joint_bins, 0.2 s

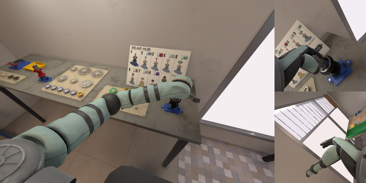R joints 47 138 11 141 -136 86 -18, 338 -275 590, 96 27 9, 28 -96 -4, 81, tips 13 -10 103, 18 89 104, 3 90 105. L joints 67 13 -51 85 55 -109 99, 538 -51 116, 9 -1 -100, -99 4 -9, 7, tips 11 -30 103, 21 -50 104, 5 -50 103. Torso joints 296. Base. Head 18 41. Camera 100 26 549, 67 24 -70, 31 -95 -2

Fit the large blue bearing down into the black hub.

128 128 128 128 128 128 128 255 128 128 128 128 128 128 128 128 128 128 128 128 128 128 128 128 0 128 130 129 128 127 128 128 127 129 128 128 128 128 128 128
